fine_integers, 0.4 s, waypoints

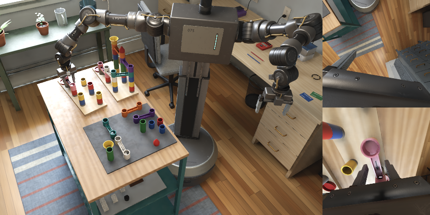R 115 -811 90, 0 0 -100, 69 -72 0, 48. L 539 329 420, 1 0 -100, 0 100 0, 110. Base. Camera 1524 -93 1368, -70 -5 -71, -11 99 3
11528,-81062,8979,-29173,-11654,-1,4796,53911,32850,41951,48,31324,50,11000,0,0,0

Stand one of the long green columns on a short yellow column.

13662,-79456,13879,-29198,-11656,-2,4977,53891,32862,41954,50,31320,61,11000,24,0,-4
